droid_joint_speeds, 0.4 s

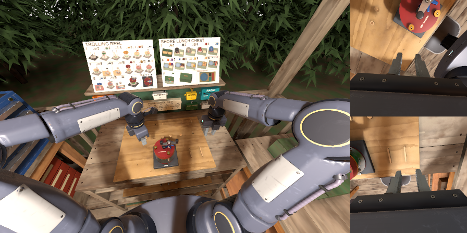R joints -11 13 -9 104 -20 65 11, 415 -248 214, 0 0 -100, 0 -100 0, 31. L joints -3 20 30 102 -28 73 -21, 396 100 244, 0 0 -100, -90 -43 0, 28. Torso joints 566. Base. Camera 53 -11 723, 71 -10 -70, -14 -99 0

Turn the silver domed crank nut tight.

[0.00, 0.00, 0.00, 0.00, 0.00, 0.00, 0.00, 0.72, -0.04, -0.24, -0.38, 0.12, 0.14, -0.08, 1.61, 0.75, 0.000, 0.000, 0.000, 0.000]
